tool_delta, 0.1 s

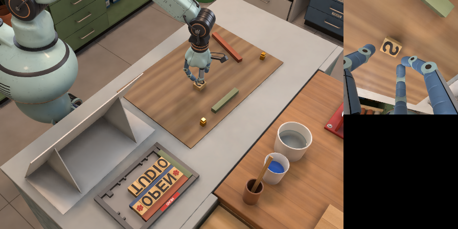R 99 1040 985, -1 100 -1, -68 -1 -74, 36, tips 0 -58 147, 8 5 147, -8 5 147. Base. Camera 1116, 1 79 62, 100 -1 0

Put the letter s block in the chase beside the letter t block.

R500500506500500499501t500500500i500500500m500499500
